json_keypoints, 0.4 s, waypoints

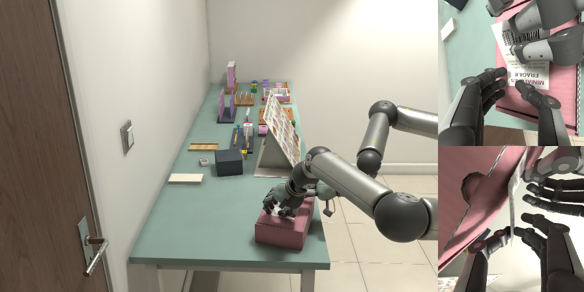R 667 34 118, 97 13 -19, 5 67 74, 0, tips 0 -4 142, 23 26 146, 0 11 141, -23 26 146. L 690 123 96, 46 -39 -80, -86 3 -50, 16, tips 0 16 144, 23 -16 147, 0 -17 147, -23 -17 147. Base. Camera 383 1215 814, 38 -83 -40, -92 -40 -5
{"right": {"points": [550.1, 18.4, 140.1, 666.5, 27.1, 110.4, 667.5, 40.5, 125.1], "thumb": [0.0, -3.5, 141.8], "index": [23.0, 26.1, 146.2], "middle": [0.0, 10.5, 141.0], "ring": [-23.0, 26.2, 146.4]}, "left": {"points": [635.5, 169.7, 192.4, 674.7, 123.7, 87.2, 705.5, 122.8, 105.1], "thumb": [0.0, 16.4, 144.4], "index": [23.0, -16.3, 146.9], "middle": [0.0, -16.9, 146.7], "ring": [-23.0, -16.7, 147.0]}, "base": [0.0, 0.0, 0.000]}

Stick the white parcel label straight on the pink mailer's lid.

{"right": {"points": [550.2, 18.5, 140.2, 666.6, 27.1, 110.6, 667.6, 40.6, 125.3], "thumb": [0.0, 0.6, 140.0], "index": [23.0, 26.8, 146.4], "middle": [0.0, 4.0, 138.0], "ring": [-23.0, 26.8, 146.6]}, "left": {"points": [634.7, 165.0, 191.4, 672.3, 119.1, 85.3, 706.0, 118.0, 104.9], "thumb": [0.0, 20.3, 145.6], "index": [23.0, -16.4, 147.1], "middle": [0.0, -17.1, 146.3], "ring": [-23.0, -16.8, 147.2]}, "base": [-0.1, 0.0, 0.000]}
